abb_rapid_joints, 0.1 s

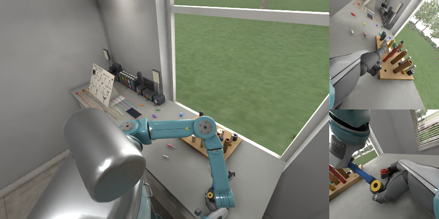R joints 57 15 -96 87 144 27 -11, 458 155 18, -3 93 -37, 100 3 0, 60, tips 15 8 124, 24 84 125, 6 82 125. L joints 105 11 -132 92 77 -109 -102, 508 275 116, 68 65 -34, 74 -59 33, 0, tips 65 -96 80, 23 -49 63, 6 -49 63. Torso joints 274. Base. Camera 286 -167 863, -11 75 -65, 99 9 -6
T_ROB_R: MoveAbsJ [57.2,14.8,-96.1,87.1,144.4,26.5,-10.8], vmax, fine, tool0;
T_ROB_R: g_MoveTo 60.1;
T_ROB_R: Set_thumb [15.3,8.1,124.4];
T_ROB_R: Set_index [24.0,84.0,125.4];
T_ROB_R: Set_middle [6.5,82.5,125.3];
T_ROB_L: MoveAbsJ [104.6,11.2,-132.0,91.8,77.3,-108.7,-102.3], vmax, fine, tool0;
T_ROB_L: g_MoveTo 0.0;
T_ROB_L: Set_thumb [64.7,-95.7,80.2];
T_ROB_L: Set_index [23.1,-49.3,62.8];
T_ROB_L: Set_middle [5.5,-49.1,63.3];
Set_torso [273.9];
Set_base [0.0,0.0,0.0];

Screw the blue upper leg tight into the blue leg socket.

T_ROB_R: MoveAbsJ [57.2,14.7,-96.1,87.0,144.5,26.5,-10.7], vmax, fine, tool0;
T_ROB_R: g_MoveTo 45.6;
T_ROB_R: Set_thumb [16.4,31.2,121.5];
T_ROB_R: Set_index [23.0,72.0,124.5];
T_ROB_R: Set_middle [6.4,72.5,123.3];
T_ROB_L: MoveAbsJ [104.5,11.1,-132.1,91.8,77.2,-108.7,-102.1], vmax, fine, tool0;
T_ROB_L: Set_thumb [63.9,-96.1,80.2];
T_ROB_L: Set_index [23.1,-50.3,57.8];
T_ROB_L: Set_middle [5.5,-51.1,57.3];
